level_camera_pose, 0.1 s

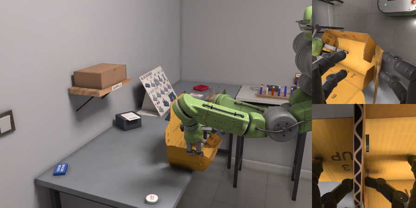R 210 644 1311, -39 91 18, -41 0 -91, 126, tips 18 -78 146, 18 80 144, -18 6 138, -18 -7 138. L 164 514 1026, 27 81 52, -28 59 -76, 60, tips 18 38 147, 18 -38 147, -18 -38 147, -18 35 146. Base. Camera 1525, -1 31 95, 100 2 0
R553661578461591518459500409126t500500500i500500500m500500500r500500500 L541628506527581552472559424060t500500500i500500500m500500500r500500500 B500500500

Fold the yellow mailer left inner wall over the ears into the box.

R553664578462591517459500409126t501511504i500492504m500489495r500510496 L533632497529577557473564428060r500502501
